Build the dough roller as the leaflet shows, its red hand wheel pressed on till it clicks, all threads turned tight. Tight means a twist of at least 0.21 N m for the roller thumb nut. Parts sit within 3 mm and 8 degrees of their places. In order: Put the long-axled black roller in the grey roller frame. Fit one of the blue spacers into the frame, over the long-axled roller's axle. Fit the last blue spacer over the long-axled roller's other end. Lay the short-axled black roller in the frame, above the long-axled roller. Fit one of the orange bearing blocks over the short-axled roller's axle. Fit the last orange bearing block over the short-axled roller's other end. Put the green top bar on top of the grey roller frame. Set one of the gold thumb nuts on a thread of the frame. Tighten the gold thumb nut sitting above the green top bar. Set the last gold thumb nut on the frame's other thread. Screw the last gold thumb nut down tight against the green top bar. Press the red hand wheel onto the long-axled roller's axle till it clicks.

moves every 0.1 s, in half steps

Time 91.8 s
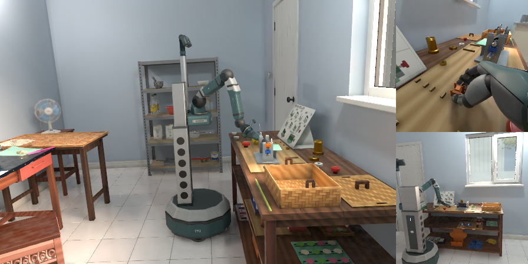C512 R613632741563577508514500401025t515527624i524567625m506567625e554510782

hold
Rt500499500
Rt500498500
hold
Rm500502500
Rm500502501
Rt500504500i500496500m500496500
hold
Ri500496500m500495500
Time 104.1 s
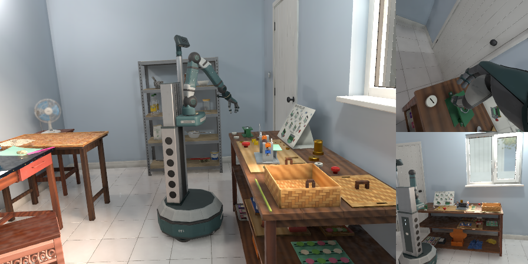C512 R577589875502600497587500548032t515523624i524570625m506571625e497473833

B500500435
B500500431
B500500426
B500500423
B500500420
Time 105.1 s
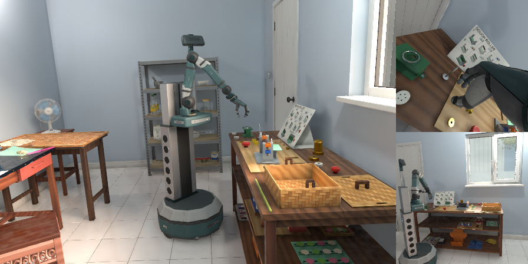C512 R584589808500600496600500492032t515523624i524570625m506571625e494473818

B500500413
B500500414
B500500416
B500500418
B500500420
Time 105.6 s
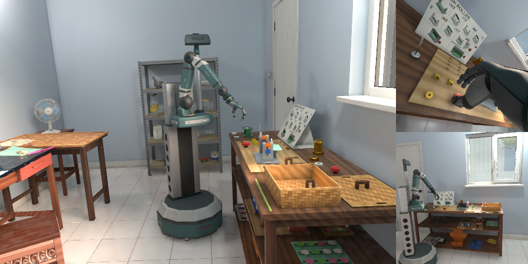C512 R572589774499600496592500462032t515523624i524570625m506571625e489473811

B500500422
B500500427
R500500500 B500500431
B500500435
B500500440
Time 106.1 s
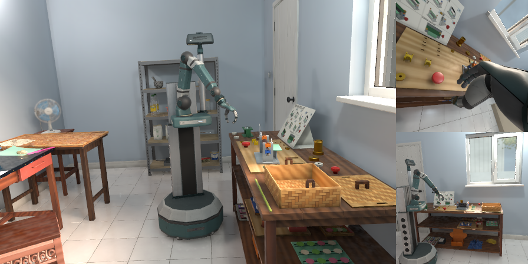C512 R554589749498600497579500439032t515523624i524570625m506571625e483473806

B500500445
B500500451
B500500457
R500500500 B500500464
B500500470
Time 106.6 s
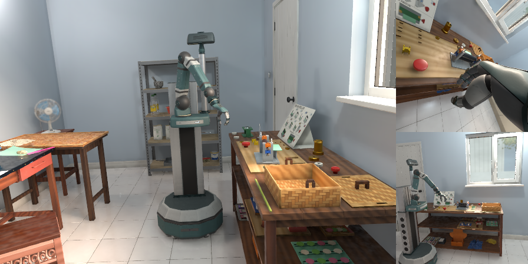C512 R540589737497600497569500427032t515523624i524570625m506571625e479473804

R502498501 B500500477
B500500484
B500500491
hold
B503500500
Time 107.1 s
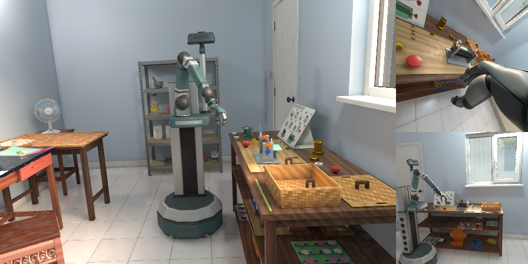C512 R536589734497600497565500424032t515523624i524570625m506571625e477473804

B507500501
R500502500 B511500500
B515500500
R500500500 B519500500
B523500500
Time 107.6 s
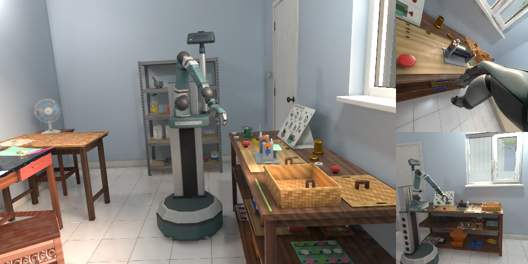C512 R535589727497600497566500424032t515523624i524570625m506571625e477473797

B527500500
B531500500
B534500500
B538500500
B541500500
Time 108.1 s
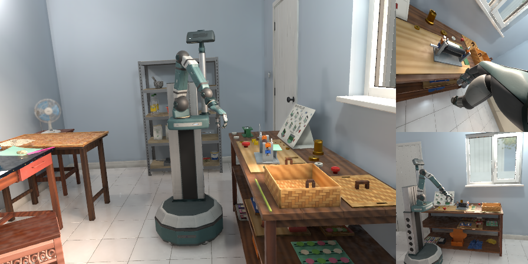C512 R535589709497600497565500424032t515523624i524570625m506571625e476473780

B545500500
B548500500
B552500500
B554500500
B557500500
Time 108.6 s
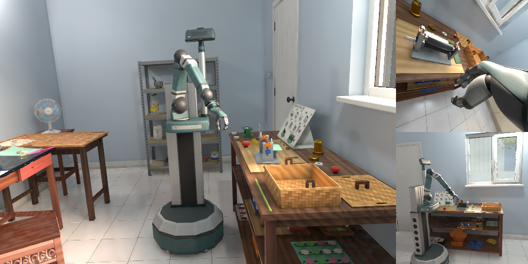C512 R533589682497600497565500424032t515523624i524570625m506571625e475473754

B560500500
B562500500
B565500500
B567500500
B569500500
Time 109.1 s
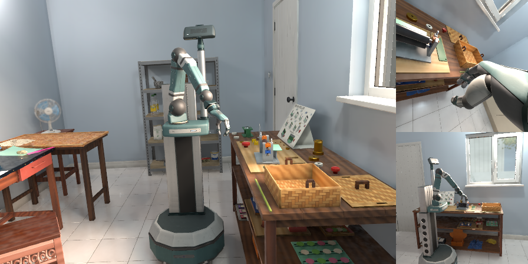C512 R532589648497600497565500424032t515523624i524570625m506571625e473473721

B571500499
B572500499
B574500500
B575500500
B576500500
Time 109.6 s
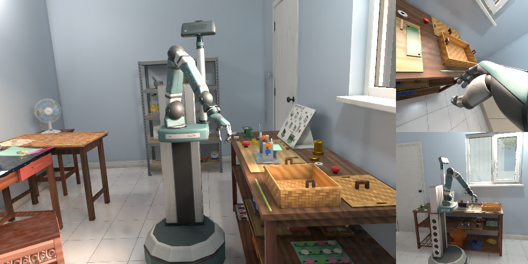C512 R530589609497600497565500424032t515523624i524570625m506571625e472473682

B577500500
B577500500
B578500500
B579500500
B578500500
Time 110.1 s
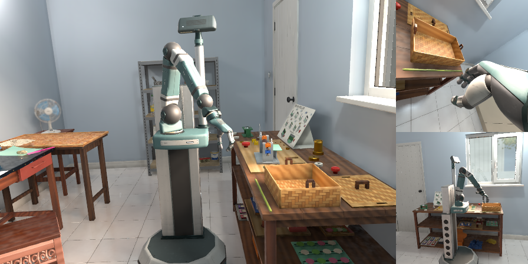C512 R527589567497600497565500424032t515523624i524570625m506571625e469473641

B578500499
B577500499
B577500500
B576500500
B575500500
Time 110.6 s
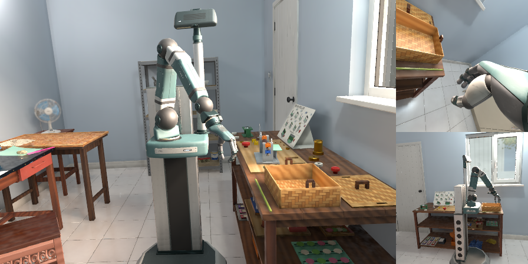C512 R525589526497600497565500424032t515523624i524570625m506571625e467473600

B573500500
B572500500
B570500500
B569500500
B566500500
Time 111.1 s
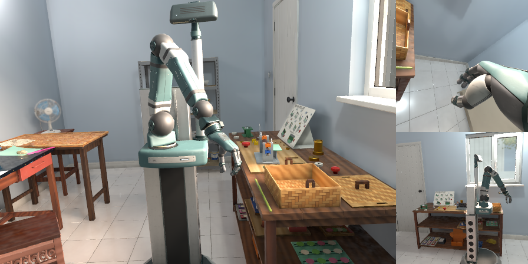C512 R523589489497600497565500424032t515523624i524570625m506571625e465473562

B564500499
B561500499
B559500500
B556500500
B553500500
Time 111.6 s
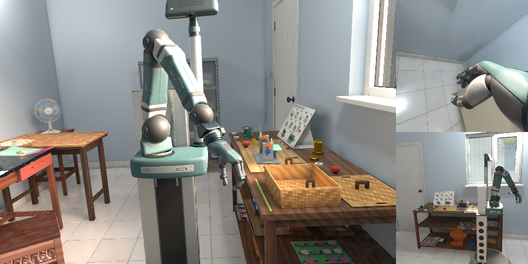C512 R521589457497600497565500424032t515523624i524570625m506571625e464473530

B550500500
B547500500
B544500500
B541500500
B537500500
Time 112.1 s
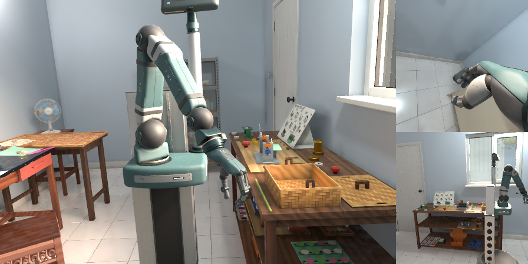C512 R520589434497600497565500424032t515523624i524570625m506571625e462473505

B533500500
B529500500
B525500500
B521500500
B517500500
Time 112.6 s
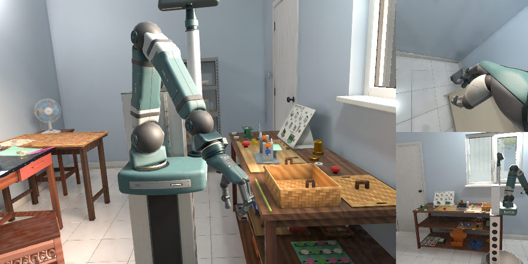C512 R520589420497600497565500424032t515523624i524570625m506571625e462473491

B514500500
B510500500
B506500500
hold
hold
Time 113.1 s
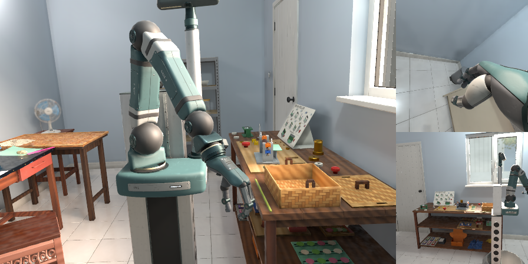C512 R519589416497600497565500424032t515523624i524570625m506571625e461473486

hold
hold
hold
B501500502
B504500506
B509500512
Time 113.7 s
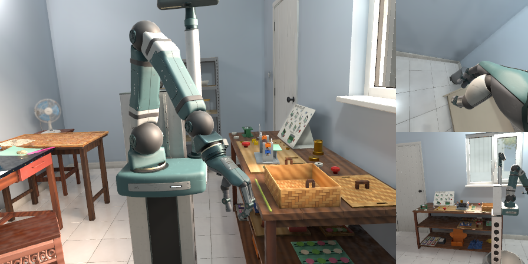C512 R520589416497600497566500425032t515523624i524570625m506571625e461473485

B513500518
B516500524
B520501529
R502500501 B524501534
B527501538
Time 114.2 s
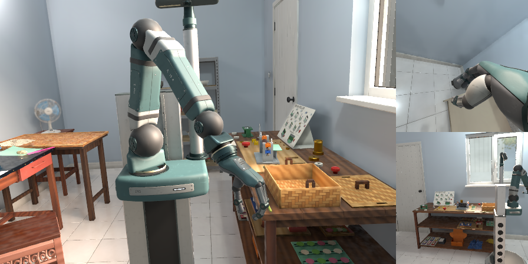C512 R529589414498600497572500431032t515523624i524570625m506571625e464473477

B530501543
B534502549
B537502554
R500500500 B540502556
B542502560
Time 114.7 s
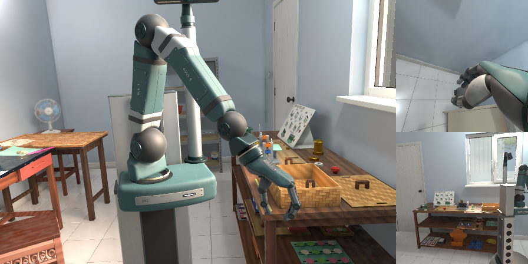C512 R546589411498600497584500445032t515523624i524570625m506571625e471473461

B545503565
B548503570
B551504572
B553504574
R501500503 B554504577
